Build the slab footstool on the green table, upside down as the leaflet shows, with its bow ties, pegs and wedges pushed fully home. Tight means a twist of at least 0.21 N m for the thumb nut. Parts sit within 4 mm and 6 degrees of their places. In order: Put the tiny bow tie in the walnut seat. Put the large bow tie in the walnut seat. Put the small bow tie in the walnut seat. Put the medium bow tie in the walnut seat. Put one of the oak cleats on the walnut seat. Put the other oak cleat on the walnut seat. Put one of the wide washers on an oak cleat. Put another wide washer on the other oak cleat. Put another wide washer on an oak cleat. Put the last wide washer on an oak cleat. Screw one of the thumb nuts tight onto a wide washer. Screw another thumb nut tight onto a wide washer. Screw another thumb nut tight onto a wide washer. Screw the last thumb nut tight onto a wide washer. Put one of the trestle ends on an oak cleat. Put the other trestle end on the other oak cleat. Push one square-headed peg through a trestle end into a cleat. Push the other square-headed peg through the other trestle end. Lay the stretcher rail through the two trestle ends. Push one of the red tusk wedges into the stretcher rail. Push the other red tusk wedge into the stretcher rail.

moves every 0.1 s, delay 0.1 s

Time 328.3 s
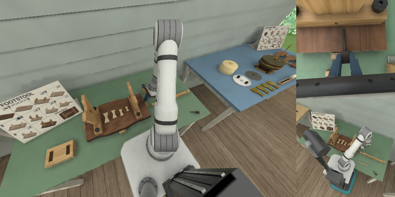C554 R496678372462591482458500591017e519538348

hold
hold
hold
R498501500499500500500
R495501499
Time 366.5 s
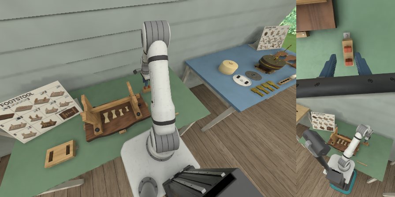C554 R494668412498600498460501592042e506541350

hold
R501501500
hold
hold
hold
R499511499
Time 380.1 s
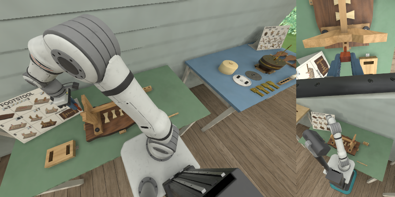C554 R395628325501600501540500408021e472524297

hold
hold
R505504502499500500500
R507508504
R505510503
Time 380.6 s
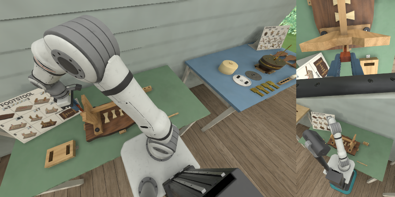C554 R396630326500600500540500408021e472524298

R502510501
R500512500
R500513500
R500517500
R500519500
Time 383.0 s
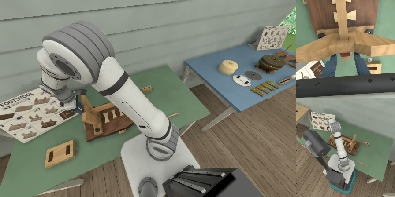C554 R396635325500600500540500409039e470526298

R508458490
R521459489499500500521
R534465489
R542473490
R544480489
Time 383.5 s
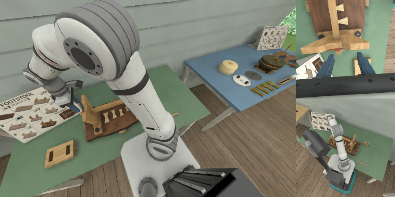C554 R408616320500600499540499409060e488516291

R542484489
R534488490
R524492492
R513496496
hold
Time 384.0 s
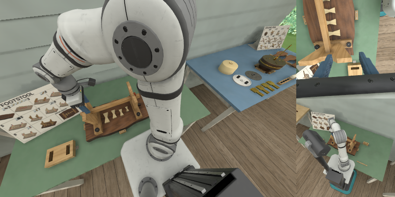C554 R424610316500600499540499409060e504512286

hold
hold
hold
hold
hold
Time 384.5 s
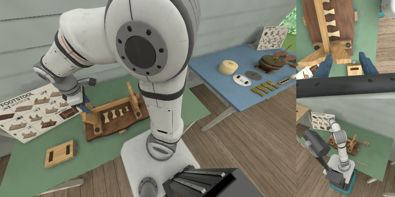C554 R424610316500600499540499409060e504512286

hold
hold
hold
hold
hold
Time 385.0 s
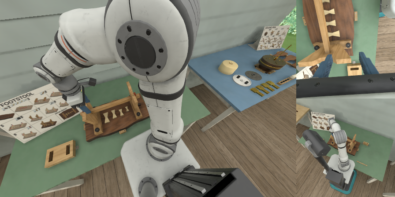C554 R424610316500600499540499409060e503512286

done
